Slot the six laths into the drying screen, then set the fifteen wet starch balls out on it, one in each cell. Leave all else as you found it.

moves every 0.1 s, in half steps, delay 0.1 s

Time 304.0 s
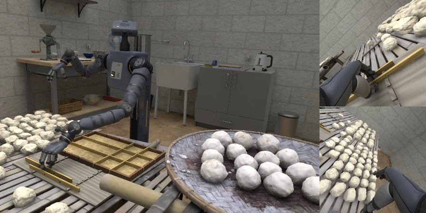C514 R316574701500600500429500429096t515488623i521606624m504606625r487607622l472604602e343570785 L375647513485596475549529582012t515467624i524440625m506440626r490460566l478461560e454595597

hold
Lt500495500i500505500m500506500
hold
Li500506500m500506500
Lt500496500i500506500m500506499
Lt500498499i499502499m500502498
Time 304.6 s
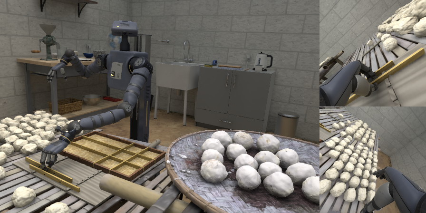C514 R316574701500600500429500429096t515488623i521606624m504606625r487607622l472604602e343570785 L375647513485596475549529582004t515464625i524445626m507445626r490460566l478461560e454595597

Lt501492497i499503498m499504497r500500499l501499499
Lt502486495i498504497m499505497r500500497l501500497
Lt502485495i499505498m499506498
L500488500502500498500m500506497r500500497l501500497
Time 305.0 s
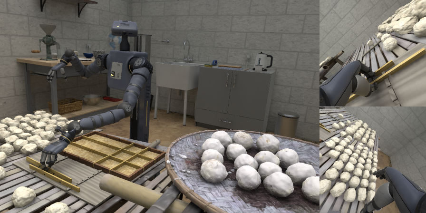C514 R316574701500600500429500429096t515488623i521606624m504606625r487607622l472604602e343570785 L375647513485596475549529582002t515463624i524446625m506446625r490460564l479461558e454595597

L498468498508500497500m500507497r500500497l501500497
L504450504513504493500i498506498
L514446519513514491500r500500497l500500498
L531460537511528491500r500499497l500500498
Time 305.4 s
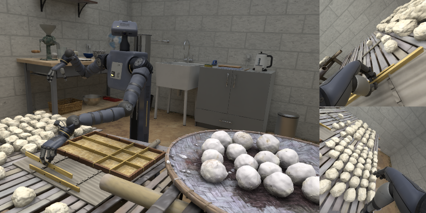C514 R316575701500600500429500429096t515488623i521606624m504606625r487607622l472604602e343570785 L376640515488598481552522583001t515462624i524446625m507446625r490460561l479461555e455593595

L545482556506540495500
L552498569502546496500m499506497r500499498l500499498
L554502573502550496500
L554502573502550498500t501487495r500499498
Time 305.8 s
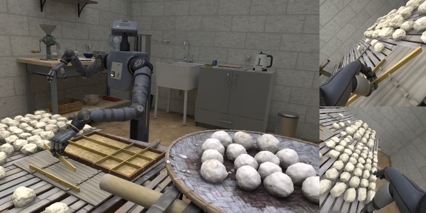C514 R316574701500600500429500429096t515488623i521606624m504606625r487607622l472604602e343570785 L385636527488599488574517565001t515462624i523445625m507446625r490459558l479460552e472595593

L554502573502550498500
L554502573502550498500l500499499
L554500571502550498500r499499499
L554502571502550498500
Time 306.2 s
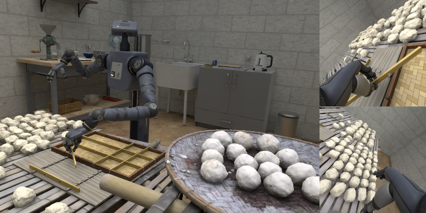C514 R316574701500600500429500429096t515488623i521606624m504606625r487607622l472604602e343570785 L396636543487599493593515533001t515462624i523445625m506446625r490458557l478459551e492592593

L552502571502548498500
L552502571502548496500
L554502571502550496500
L554500571502550498500
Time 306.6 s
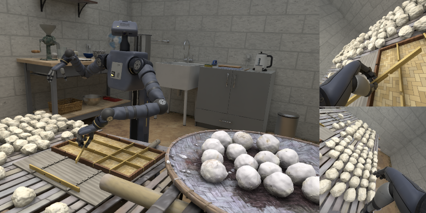C514 R316574701500600500429500429096t515488623i521606624m504606625r487607622l472604602e343570785 L408636559487599498599512498001t515462624i523445625m506446625r490458556l478459551e506586593

L552500571502550498500
L550502569502548498500
L549506564502544498500
L542514554500536498500
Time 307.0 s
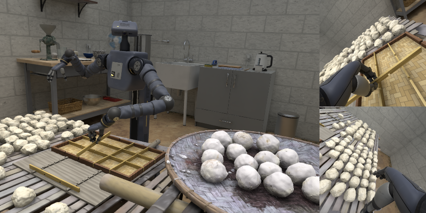C514 R316574701500600500429500429096t515488623i521606624m504606625r487607622l472604602e343570785 L419636574489599503592511463001t515462624i523445625m506446625r490458556l478459551e514581594

L527522536500526498500
L515522517502514498500
L505512506
hold
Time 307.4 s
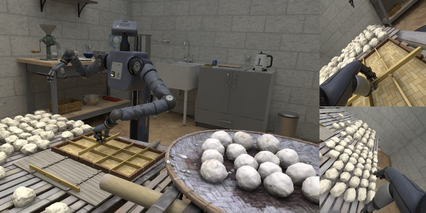C514 R316574701500600500429500429096t515488623i521606624m504606625r487607622l472604602e343570785 L424640581491599505585511449001t515462624i523445625m506446625r490458556l478459551e517581596

L500500500
Lt500487495r500499500l500499500
Ll501500502
hold
hold
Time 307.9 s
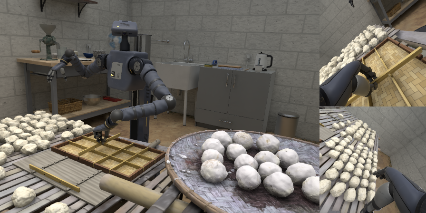C514 R316574701500600500429500429096t515488623i521606624m504606625r487607622l472604602e343570785 L424641581491599505585511449001t515462624i523446625m506446625r490457556l478458551e517581596

Lt501487496l501501502
Lr500500499
hold
hold
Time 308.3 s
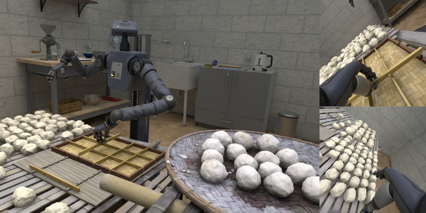C514 R316574701500600500429500429096t515488623i521606624m504606625r487607622l472604602e343570785 L424640581491599505585511449001t514462624i523446625m506446625r490457556l479460554e517581596

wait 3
L502506500498502500500
L506512501496506500500
L504512500
L498510502
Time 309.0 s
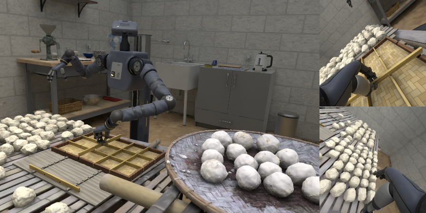C514 R316574701500600500429500429096t515488623i521606624m504606625r487607622l472604602e343570785 L425642581491600504584510447001t514462624i523446625m506446625r490457556l479460554e517581596

L496510502
L498508502
L498508502
L498508502
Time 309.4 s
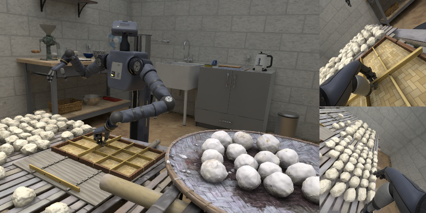C514 R316574701500600500429500429096t515488623i521606624m504606625r487607622l472604602e343570785 L424644581491600504584510447001t514462624i523446625m506446625r490457556l479460554e516582596

L500508500
L502510498
L502512500
L500512500
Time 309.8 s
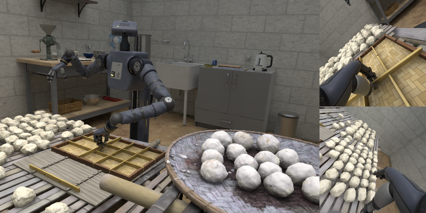C514 R316574701500600500429500429096t515488623i521606624m504606625r487607622l472604602e343570785 L424646581491600504584510447001t514462624i523446625m506446625r490457556l479460554e516583597

L500514500
L500514500
L500508500
hold
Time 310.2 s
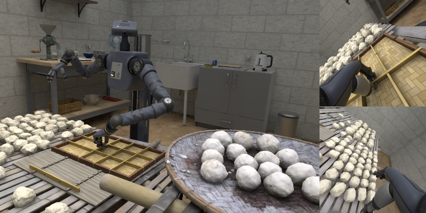C514 R316574701500600500429500429096t515488623i521606624m504606625r487607622l472604602e343570785 L424649581491600504584510447001t515462624i523446625m506446625r490457556l479460554e515585598

hold
Lt501490497i499504498m500504498l500501501
Lt500497499i500501499m500502499
Lt500501500i500499500m500499500l500499500
Lt500502500i500498500m500498500l500499500
Lt500503500i500497500m500497500
Lt500503500i500496500m500496500l501500500
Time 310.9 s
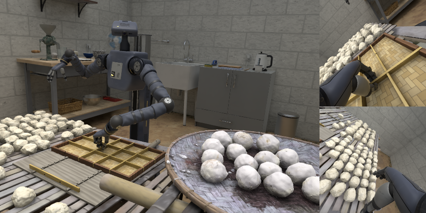C514 R316575701500600500429500429096t515488623i521606624m504606625r487607622l472604602e343570785 L424649581491600504584510447004t514464624i523444625m507445625r490457556l478460554e515585598

Lr500500501
Lm500497500r500501502l500500502
L500496500i500499500r500502506
L500478500t501500500r500501504
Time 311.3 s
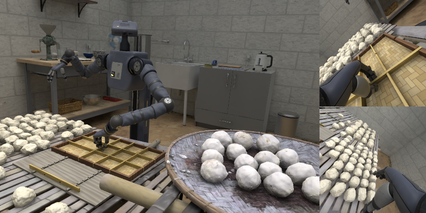C514 R316574701500600500429500429096t515488623i521606624m504606625r487607622l472604602e343570785 L424649581491600504584510447011t514467624i523440625m507441625r490457557l478460554e515585598

L498456498500498502500r500501506l501500502
L492438479500488502500r500501505
L484436458500478502500r500502503
L472458433499464506500r500500502l500500502
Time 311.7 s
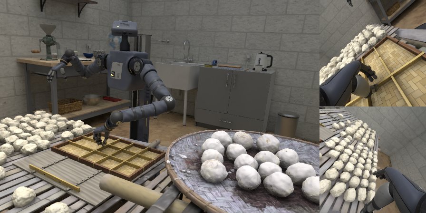C514 R316574701500600500429500429096t515488623i521606624m504606625r487607622l472604602e343570785 L423641579490599503586510450012t515467624i523440625m507440625r490459564l478460557e517581596

L467486417499454506500r500500501
L464498409499452508500
L462500408497450508500l500501501
L462500410497450506500
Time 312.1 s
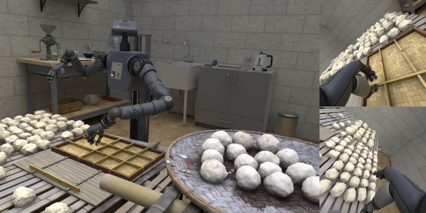C514 R316574701500600500429500429096t515488623i521606624m504606625r487607622l472604602e343570785 L416635563485599500596514478012t515467624i523440625m507440625r490460566l478460559e513582594

L462500410497450506500l501501500
L462500410497450508500
L464500409497450508500
L464500409497450508500
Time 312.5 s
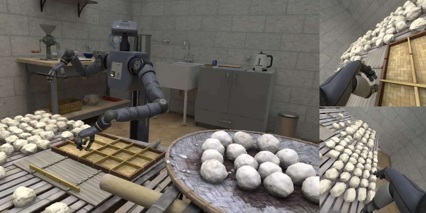C514 R316574701500600500429500429096t515488623i521606624m504606625r487607622l472604602e343570785 L408635543482598493597519514012t515467624i523440625m507440625r490460566l479461559e505586593

L462500408497450506500
L460500410497450506500
L460500410497448506500
L462500408497448506500
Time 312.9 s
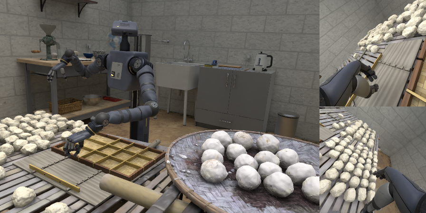C514 R316574701500600500429500429096t515488623i521606624m504606625r487607622l472604602e343570785 L400635523481597485584524548012t515467624i523440625m507440625r490460566l479461559e491590591

L462500408495450506500
L463508417495454506500
L468516427497458506500
L478526454498472502500
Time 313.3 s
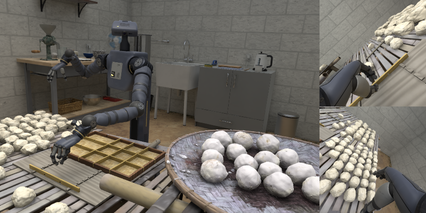C514 R316574701500600500429500429096t515488623i521606624m504606625r487607622l472604602e343570785 L392635503483596478560528575012t515467624i523440625m507440625r490460566l479461559e469591590

L488532479498486500500
L497524494
hold
hold
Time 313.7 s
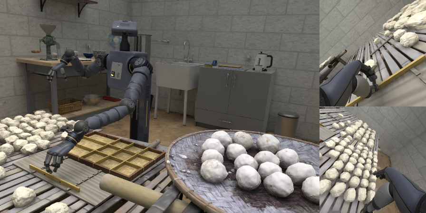C514 R316574701500600500429500429096t515488623i521606624m504606625r487607622l472604602e343570785 L389640496485596475549529582012t515467624i523440625m507440625r490460566l479461559e458588590

hold
L502512500
L504522498
L504524498
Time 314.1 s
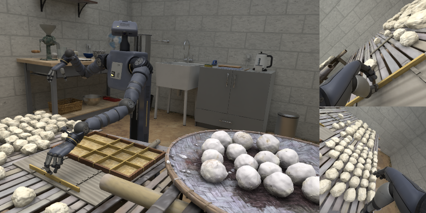C514 R316574701500600500429500429096t515488623i521606624m504606625r487607622l472604602e343570785 L389642496485596475549529582012t515467624i523440625m507440625r490460566l479461559e457588590

L502520498
L500518500
L500514500
L500508500
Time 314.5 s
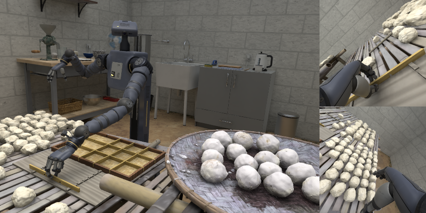C514 R316574701500600500429500429096t515488623i521606624m504606625r487607622l472604602e343570785 L389647496485596475549529582012t515467624i523440625m507440625r490460566l479461559e455587590

hold
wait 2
Lt500495500i500504500m500505500
hold
Li500504500m500505500
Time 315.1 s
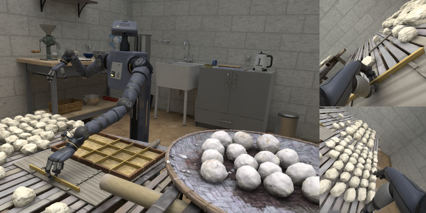C514 R316574701500600500429500429096t515488623i521606624m504606625r487607622l472604602e343570785 L389647496485596475549529582008t515465624i523442625m507442625r490460566l479461559e455587590

Lt500496500i500505500m500505500
Lt500501500m499500500
Lt500498499i500501499m500501499
L502502500t501492498i499502499m499503498r500500499
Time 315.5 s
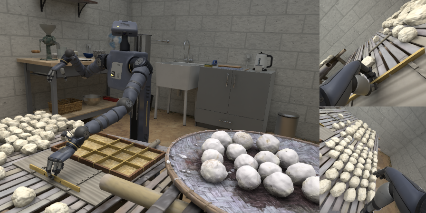C514 R316574701500600500429500429096t515488623i521606624m504606625r487607622l472604602e343570785 L389647496485596475549529582004t515464625i524445626m506444626r490460566l479461559e455587590

Lt501486495i499504498m500506497r500500497l500500498
Lt501485495i499506498m499507497
Lr500500497l501500497
L500488500502498498500i499507497m499508496r500500497
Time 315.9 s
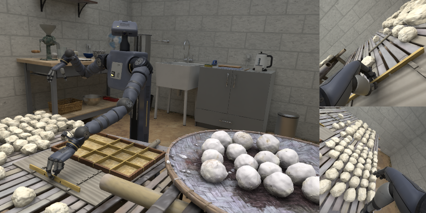C514 R316574701500600500429500429096t515488623i521606624m504606625r487607622l472604602e343570785 L390647496485596475549529582001t515461624i524445625m506445625r490460563l479461557e455587590

L498468498508498495500l501499497
L499452508513504493500r500500497
L502444526513514491500
L507460555511526491500m500507497r500499497l500500498
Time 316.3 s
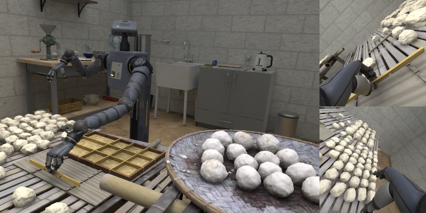C514 R316575701500600500429500429096t515488623i521606624m504606625r487607622l472604602e343570785 L390640498489598481552522583001t515461624i524445625m506445625r490460560l479460554e456586589

L511482583506540495500
L513498604502548496500e595530516
L513500608502550498500r499499498l500499498e591520514
L513500608502550498500
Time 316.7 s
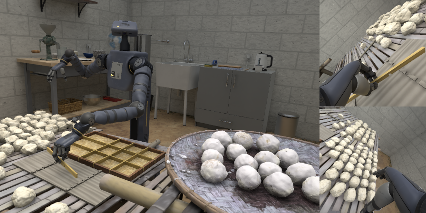C514 R316574701500600500429500429096t515488623i521606624m504606625r487607622l472604602e343569785 L392636516489599487574517565001t515461624i524445625m506445625r490459558l479460553e472592590

L513502608502550498500
L513502608502550498500t502486495r500498499l500499499
L513500608502552498500
L513500607502552498500
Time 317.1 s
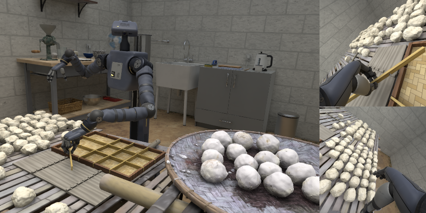C514 R316574701500600500429500429096t515488623i521606624m504606625r487607622l472604602e343570785 L395636539487599493593515534001t515461624i524445625m506445625r490458556l478459551e488594593

L511500605502550498500
L511502605502548498500
L511502605502550498500
L513500606504550496500
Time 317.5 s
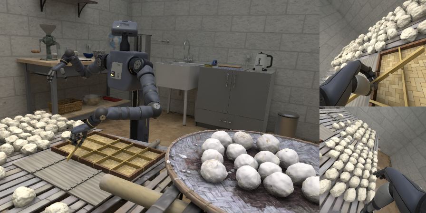C514 R316574701500600500429500429096t515488623i521606624m504606625r487607622l472604602e343570785 L397636562487599498599513498001t515461624i524445625m506445625r490457556l478458551e497592595

L511500605502550496500
L511502603502548498500
L510504597502544498500
L507512577502536498500
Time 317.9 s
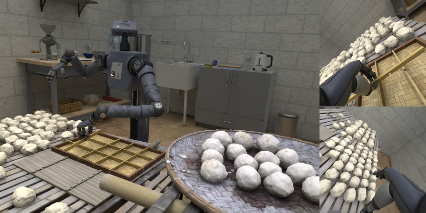C514 R316574701500600500429500429096t515488623i521606624m504606625r487607622l472604602e343570785 L400637585490599503592511463001t515461624i524445625m506445625r490457556l478458551e501592596

L506522549502524498500
L502522524502512500500
L501512508
hold
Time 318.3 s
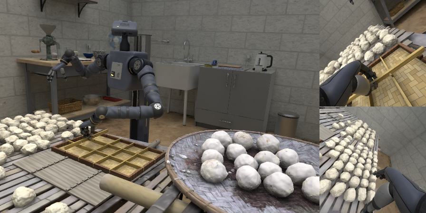C514 R316574701500600500429500429096t515488623i521606624m504606625r487607622l472604602e343570785 L401640595491599505585510449001t515461624i524445625m506445625r490457556l478458551e500593597

L500500500
hold
Lm499508496l501501502
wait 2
Li498507498m500507497l501500502
